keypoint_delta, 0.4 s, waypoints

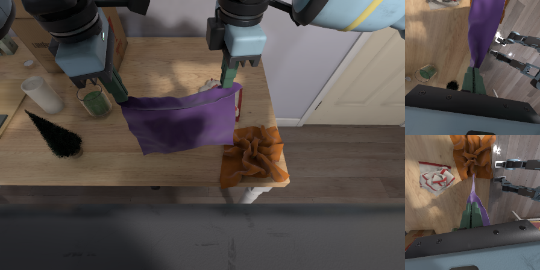R 48 275 297, -5 100 -2, 18 0 -98, 1. L -150 268 255, 9 100 2, 19 1 -98, 2. Base. Head 0 58. Camera 1337, 0 85 53, 100 0 0

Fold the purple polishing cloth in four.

R497495525504499494510499505 L505492479507500502495500507 B500500500
